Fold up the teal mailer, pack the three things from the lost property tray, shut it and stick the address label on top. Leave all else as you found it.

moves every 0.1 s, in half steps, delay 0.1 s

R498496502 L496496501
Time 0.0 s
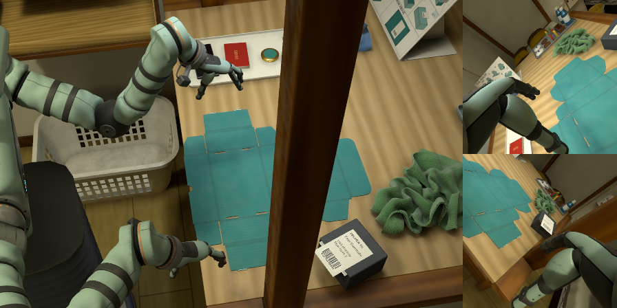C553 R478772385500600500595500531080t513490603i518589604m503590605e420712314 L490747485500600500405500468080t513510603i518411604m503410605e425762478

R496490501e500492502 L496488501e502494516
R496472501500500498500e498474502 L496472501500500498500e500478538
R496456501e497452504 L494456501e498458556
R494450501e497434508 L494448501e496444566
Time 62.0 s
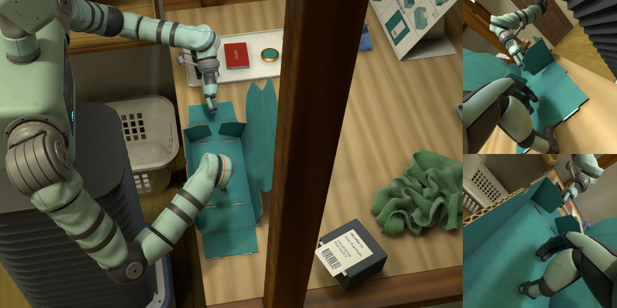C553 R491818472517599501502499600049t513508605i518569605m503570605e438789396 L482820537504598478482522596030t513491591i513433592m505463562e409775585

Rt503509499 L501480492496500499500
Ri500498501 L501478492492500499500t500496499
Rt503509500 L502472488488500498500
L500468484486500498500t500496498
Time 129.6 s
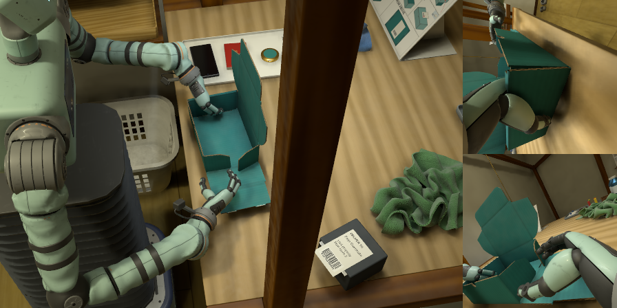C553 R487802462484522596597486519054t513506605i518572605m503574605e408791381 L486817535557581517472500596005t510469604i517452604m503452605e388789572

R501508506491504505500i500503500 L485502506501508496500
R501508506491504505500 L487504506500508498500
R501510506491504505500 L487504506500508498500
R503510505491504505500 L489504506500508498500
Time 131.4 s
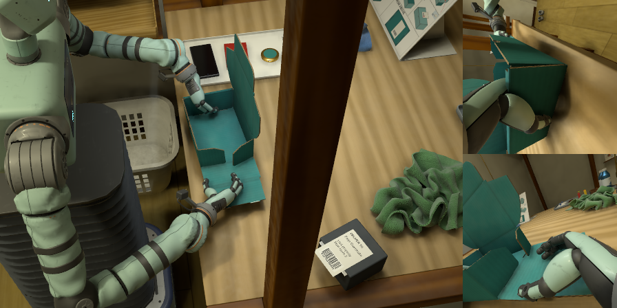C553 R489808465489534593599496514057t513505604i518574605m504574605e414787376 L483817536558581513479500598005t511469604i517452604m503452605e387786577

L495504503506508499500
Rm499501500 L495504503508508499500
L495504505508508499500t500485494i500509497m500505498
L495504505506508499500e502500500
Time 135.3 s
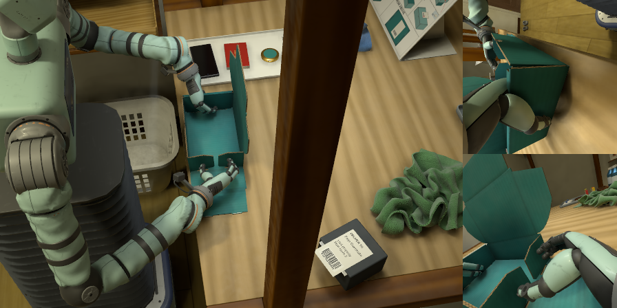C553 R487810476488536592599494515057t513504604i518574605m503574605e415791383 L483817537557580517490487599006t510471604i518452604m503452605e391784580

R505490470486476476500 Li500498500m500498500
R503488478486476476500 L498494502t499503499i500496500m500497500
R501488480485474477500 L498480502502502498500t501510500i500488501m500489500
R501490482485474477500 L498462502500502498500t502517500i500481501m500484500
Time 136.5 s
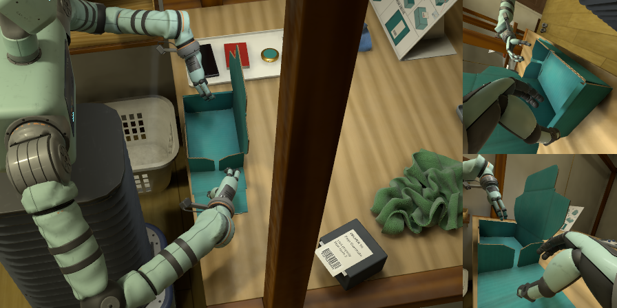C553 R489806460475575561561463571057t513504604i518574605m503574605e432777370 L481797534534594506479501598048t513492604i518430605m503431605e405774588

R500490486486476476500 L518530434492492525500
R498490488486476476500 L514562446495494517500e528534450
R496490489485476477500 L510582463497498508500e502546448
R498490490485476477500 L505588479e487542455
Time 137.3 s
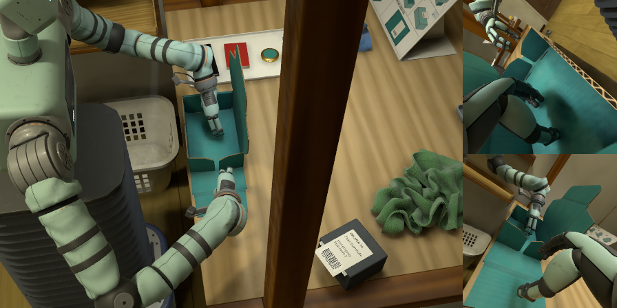C553 R489804454486592536520467592057t513504604i518574605m503574605e440770367 L485818519517598502475503597048t513492604i518430605m503431605e411783575

R498492488485476477500 L498516502t500499501
R502494490487476480500 Lt501498501
R503496494492486487500 Lt502497501
R502496500497496495500
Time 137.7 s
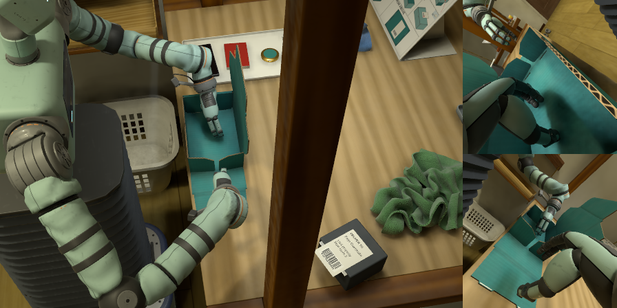C553 R489803450498597524496476597057t513504604i518574605m503574605e443767366 L485818518518598503474502597050t511493604i517431605m503431605e411783575

R500496502
Lt502496501i501499501
Rt499500500
Rt500499500i500502500m500496499 Lt503496501
Rt500494500i498507500m500482492
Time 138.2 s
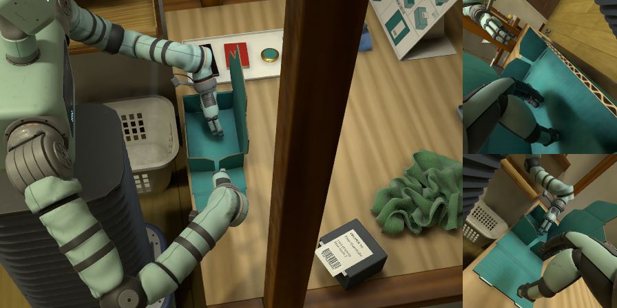C553 R489802450499597523495477597057t513504604i518574605m503574605e443766366 L485818518518598503474502597049t512493605i518431606m503431605e411783575

Rt500489500i497509500m501469477 Lt503496500
Rt500489500i496512499m502468466
Rt500491499m502480466 Lt503495500
Ri498505499 Li500499500
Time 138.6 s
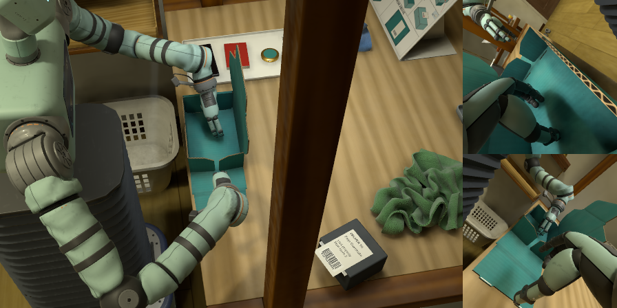C553 R489802450499597523495477597057t513494605i515584605m504544585e443766366 L485818518518598502475502597049t512492605i518431606m503431605e411783575

Rt500497499
Rm500500497
Rt500502501i500497501 Lt503495500
R500506500t500507501i500492500 Li501499499
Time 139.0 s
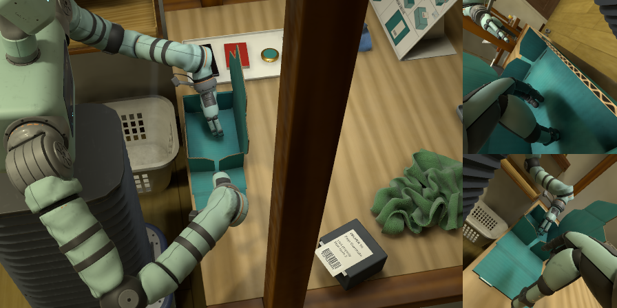C553 R489802450499597523495477597060t513490603i513588604m505536563e443766366 L485818519518598502475502597049t512492604i518430606m503431605e411783575

R500514500t500511498i500488494 Lt504494500
R500516498t500512494i500488490
R500516498i500489487
R498516498i499497494
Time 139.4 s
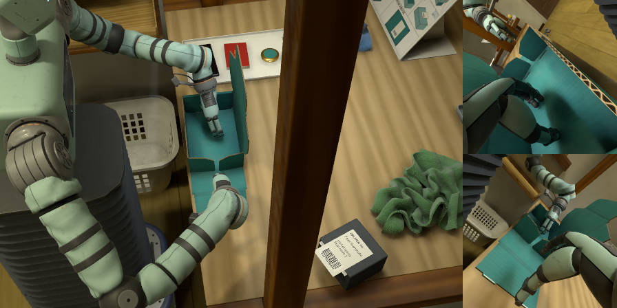C553 R489806450499597523495477597039t513503602i513573598m505537563e442768367 L485818519518598503474501597049t512492604i518430605m503431605e411783575

R498516498t497498492i500497495 Li500500501
R500516500i500498498 Lt504494501
R500516500500502500500t498499487
R500516498t499501493 Lt504493501
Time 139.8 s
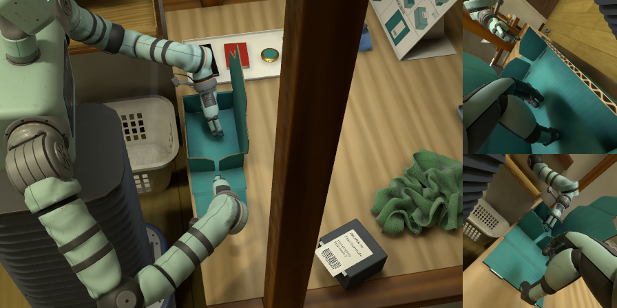C553 R489809449499597523495477597033t514507599i513569592m505537563e441769367 L485818519518598503475502597049t512492604i518430605m503431605e411783575

R500518498t500503495
R500518498t500502500i500498500
R500516498t500506500i501493498m500500498 Lt505493500
R500516498t500501500i500499500m500500499 Lt502495500i500503500m500501500
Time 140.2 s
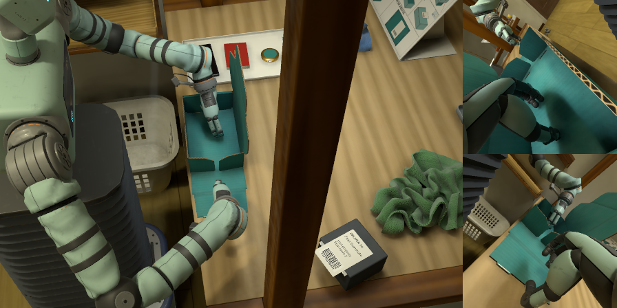C553 R489814449499597523496477597030t513509592i513567591m505537563e440771368 L485818519518598503475502597049t512492605i518430605m503431605e411783575

R498514500t500501498i500502500m501500500 Lt501491499i500507499m501503499
R498508500m500500501 Lt501485498i499511499m501505499
R500502500 Lt501487498i500509499m500503499
Lt502489499i500504500m500501500
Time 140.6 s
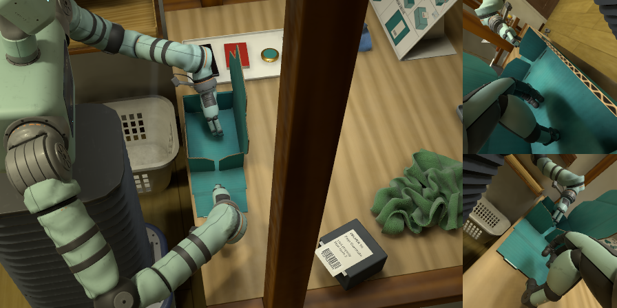C553 R489817448499597523496477597028t513511591i513567591m505537562e439773369 L485818519518598503475502597046t512492604i518433605m504433605e411783575

Lt502493500i500501501m500498501
Lt502497501i500499501
Lt502498500m500498500
R502498500 Lt502499500i500498500m500498500
Lt502500500i500497500
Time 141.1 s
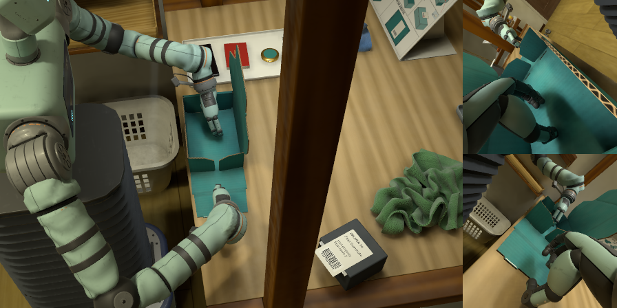C553 R489817448499597523496477597028t513511591i513567591m505537562e439773369 L485818519518598502475503597042t511489604i517435605m504433605e411783575

hold
hold
R501506506 Lt502501501m500499500
R500514510 Li501496501
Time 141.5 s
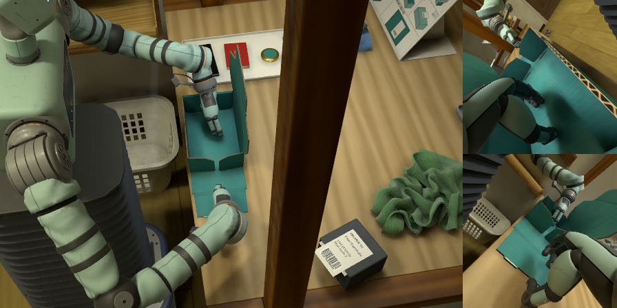C553 R489817448499597523496477597028t513511591i513567591m505537562e439773369 L485818518518598502475503597043t511489604i517435605m504431605e411783575

R498516512
R498514514
R498508514
R500502514 Li500496500
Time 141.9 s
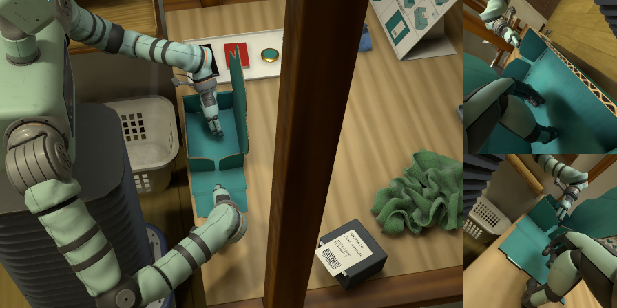C553 R489821451499597523496477597028t513511590i513567591m505537562e439775372 L485818518518598502475503597043t511489604i517435605m504431605e411783575

R500502514
R500500514
R498496510
R499492508
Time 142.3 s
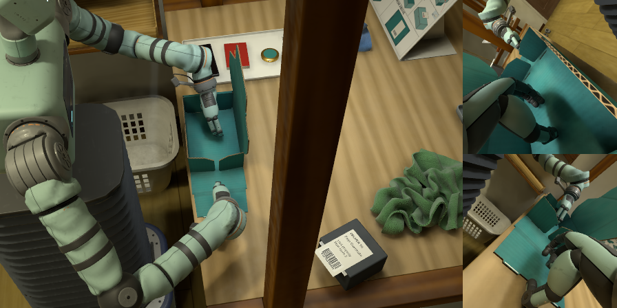C553 R489820453499597523496477597029t513510591i513567591m505537562e440775373 L485818518518598503475502597044t511489604i517435605m504431605e411783575

Rt501501500
hold
Rt501502499
Rt501503499
R499496504
R499492506t500503499
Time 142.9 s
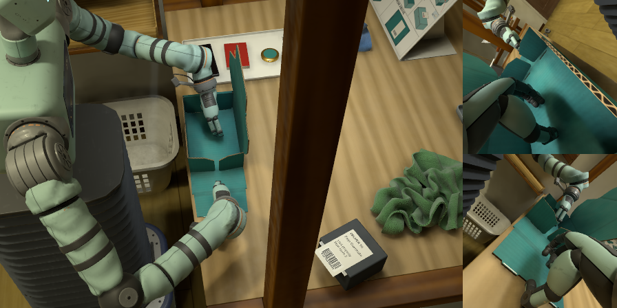C553 R489820453499597523496477597030t513510591i513567591m505537562e440775372 L485818518518598503475502597044t511489604i517435605m504431605e411783575

R499486508t500503499
R499482508504502501500
R498478510508500501500
R498472512512500500500t500504498
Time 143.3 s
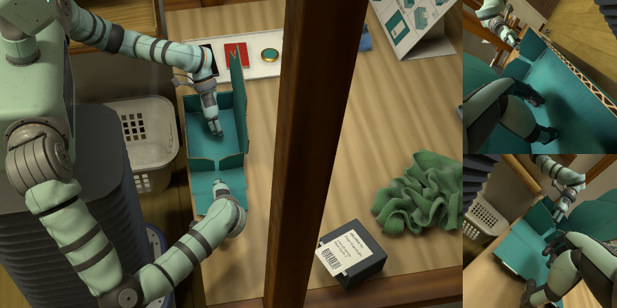C553 R489817453499597525496475597030t513510591i513567591m505537562e440774372 L485818518518598503475502597044t511490604i517435605m504431605e411783575

R498466516514500500500
R497464520516500500500
R499464522518500501500t500500499
R496466524518500501500t500498500
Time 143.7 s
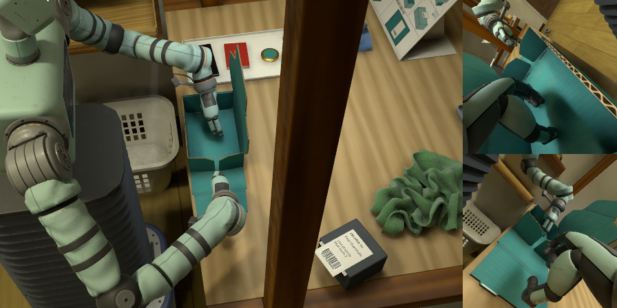C553 R488810456499594535496465594025t513514590i513567591m505537562e439775371 L485818518518598503475502597044t511489604i517434605m504431605e411783575

R496468526518500501500t500497501
R498474526518500501500
R499480518514500502500
R503486482
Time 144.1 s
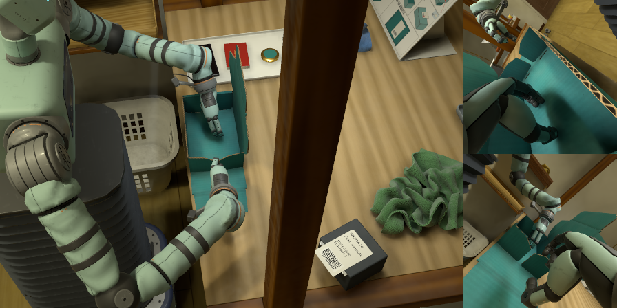C553 R488804462498588548497452588028t513511591i513567591m505537562e438777374 L485818518518598503475502597044t511489604i517434605m504431605e411783575

R507494444496500499500
R506520436484500500500
R505548452478500501500
R503566478474500500500
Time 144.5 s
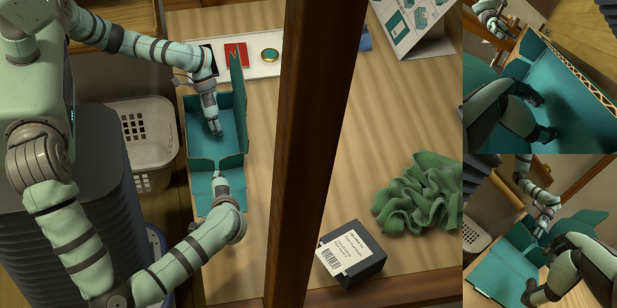C553 R489808450499592540497460592028t513511591i513567591m505537562e436774368 L485818518518598503475502597044t511489604i517435605m504431605e411783575

R502568498474500498500
R501542506482500499500
R499512504
hold
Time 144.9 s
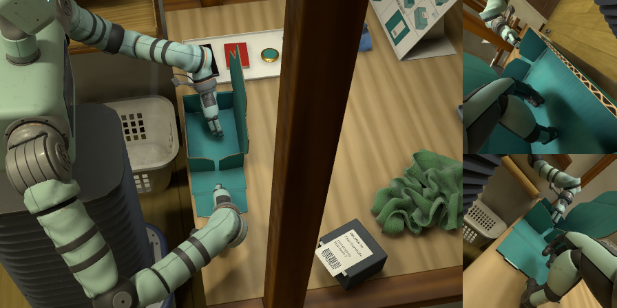C553 R489819450499596528497472596028t513511591i513567591m505537562e438775370 L485818518518598503475502597044t511489604i517434605m504431605e411783575

hold
R501502504498500500500
R501508508494500499500
R499508508492500499500
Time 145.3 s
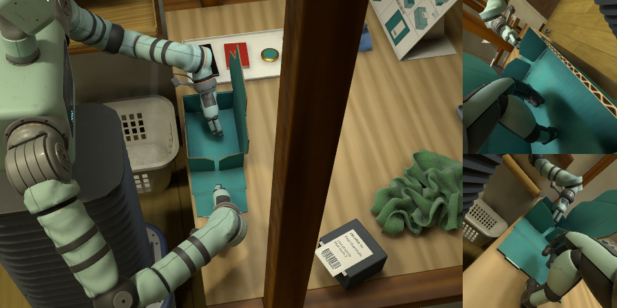C553 R489819450499596526497474596028t513511591i513567591m505537562e438775370 L485818518518598503475502597044t511489604i517434605m504431605e411783575

R499508508494500499500
R498504510
R498502512
R500502516
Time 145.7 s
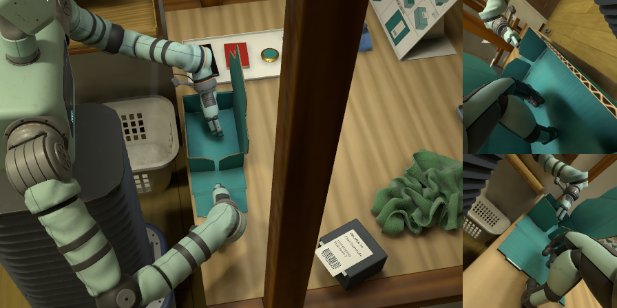C553 R489821452500597523496477597028t513511591i513567591m505537562e439775371 L485818518518598503475502597044t511489604i517434605m504431605e411783575

R500500516
R498496510
R499492508500500502500t499501500
hold
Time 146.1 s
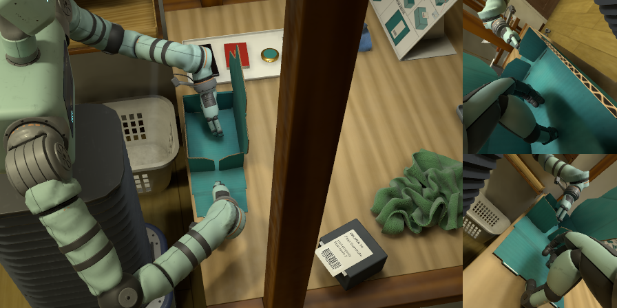C553 R489820453499597522497478597030t513509591i513567591m505537562e440775372 L485818518518598503475502597044t511490604i517435605m504431605e411783575

Rt499502499
Rt499503499
hold
R499496506
R499492506t499504498
R499486508502500500500e495504503
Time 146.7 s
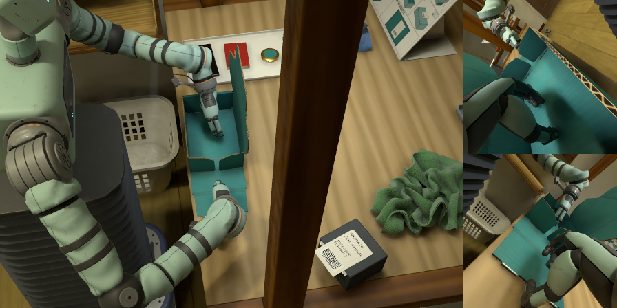C553 R489820453499598522497478597030t513510591i513567591m505537562e440775372 L485818518518598503475502597044t511490604i517435605m504431605e411783575

R499482508506500501500e495504503
R498478510508500499500
R498474514512500500500
R497468518514498500500
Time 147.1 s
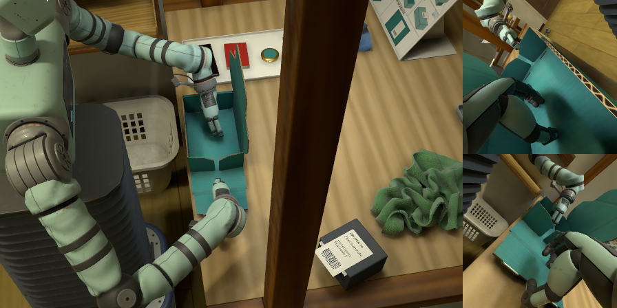C553 R489816453500597526497474596029t513511591i513567591m505537562e439775372 L485818518518598503475502597045t511490604i517435605m504431605e411783575

R499464522516498500500
R498464524518500501500
R497466530520500501500
R497470534520500501500
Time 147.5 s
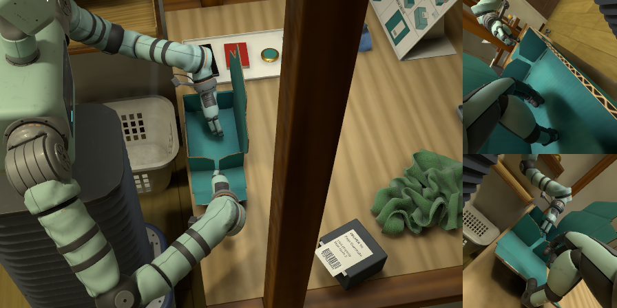C553 R488808457499593537497463593028t513512590i513567591m505537562e438775372 L485818518518598503475502597046t510491604i517435605m504431605e411783575

R497476534520500503500t499502499
R498482524516500502500
R502486486506500501500t500499500
R505494444496500499500t501498500
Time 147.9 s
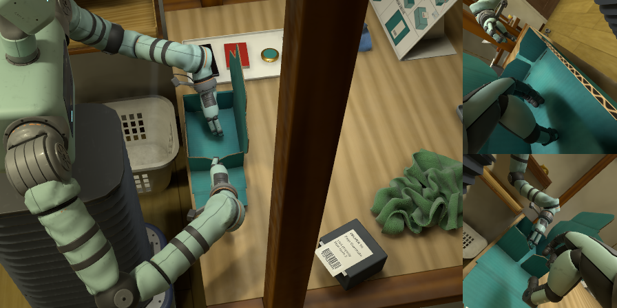C553 R488803462498588548497452588025t512514589i513567591m505537562e437777373 L485818519518598502475502597045t510491604i517434605m504431605e411783575

R506520436486500500500t501497501
R506548450478498499500
R504566476474498498500
R502568498474500500500
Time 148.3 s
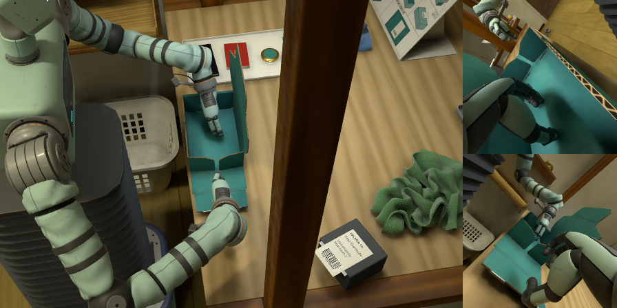C553 R489811450499593537496463593028t513511590i513567591m505537562e436774369 L485818518518598503475502597046t510491604i517434605m504431605e411783575

R501542506484500500500
R499512504494500499500
hold
R500498500
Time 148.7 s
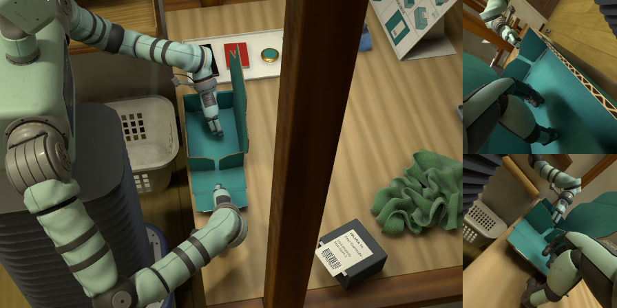C553 R489818450499596528496472596028t513511590i513567591m505537562e437775371 L485818518518598503475502597046t510491604i517434605m504431605e411783575

R499498506
R497498532502502500500
R493494556506502501500
R494474550516500500500
